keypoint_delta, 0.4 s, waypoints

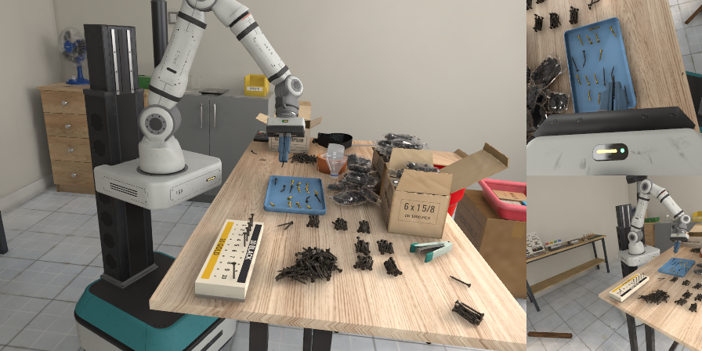R 72 324 1097, -6 82 -56, -98 7 20, 2. Base. Camera 412, 1 33 94, 100 -4 0

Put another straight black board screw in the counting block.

R451467313519531567531534573 B500500500
